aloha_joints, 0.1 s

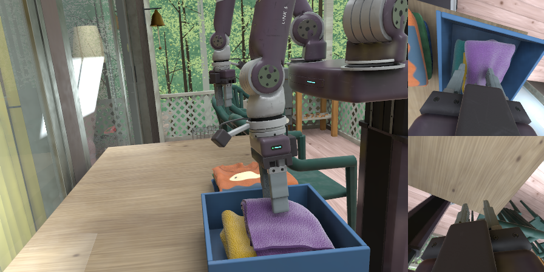R joints 17 27 11 129 0 13 -53, 340 -275 183, -1 0 -100, 58 -82 0, 35. L joints 28 23 53 88 -22 18 173, 344 368 102, -6 10 -99, 0 99 10, 50. Torso joints 794. Base. Camera 498 886 373, -6 -96 -26, -99 8 -8
[0.485, 0.393, 0.917, 1.538, -0.386, 0.320, 3.023, 0.53, 0.300, 0.477, 0.194, 2.243, 0.001, 0.233, -0.917, 0.37, 0.794, 0.000, 0.000, 0.000]

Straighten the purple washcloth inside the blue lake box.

[0.483, 0.393, 0.947, 1.511, -0.391, 0.316, 3.030, 0.53, 0.300, 0.479, 0.183, 2.250, 0.001, 0.235, -0.916, 0.37, 0.793, 0.000, 0.000, 0.000]
